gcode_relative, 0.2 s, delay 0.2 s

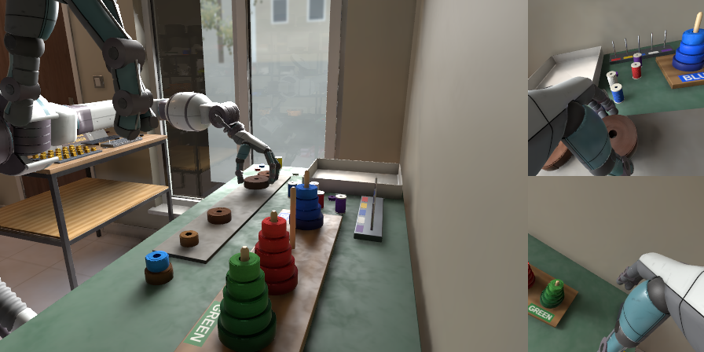R 784 -229 1214, 0 0 -100, 100 0 0, 119, tips 21 -14 152, 30 130 154, 6 130 155. L 656 560 902, 9 -32 -94, -96 -27 0, 82, tips 22 -7 153, 30 -109 155, 6 -111 154. Base. Camera 1054 -469 1246, -32 90 -29, 94 33 -1

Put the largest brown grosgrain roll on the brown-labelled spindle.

T2 G91 G1 X22.1 Y-35.7 Z19.8 A0.0 B-0.1 C-1.5 S67.6
